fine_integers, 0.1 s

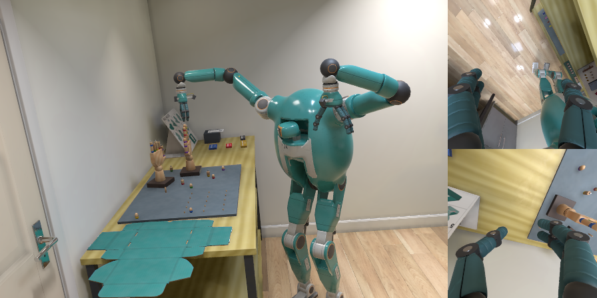R 235 -693 1138, 6 4 -100, 48 87 6, 50, tips 0 -34 146, 12 33 146, -12 33 147. L 365 346 1179, 0 0 -100, 0 -100 0, 126, tips 0 75 145, 12 -74 147, -12 -74 147. Base. Camera 1767 1140 1560, -68 -68 -26, -68 72 -11
23525,-69324,113841,7733,29963,764,4976,0,-3390,14574,1152,3288,14649,-1152,3303,14686,36490,34649,117883,31412,-20,4,12610,0,7513,14545,1152,-7406,14654,-1152,-7406,14654,0,0,0

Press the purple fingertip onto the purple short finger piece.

23838,-69128,113881,7745,30012,700,5009,0,-3390,14574,1151,3296,14643,-1151,3336,14677,36804,34840,117742,31379,-19,-25,12610,0,7513,14545,1151,-7406,14654,-1151,-7407,14654,154,120,30
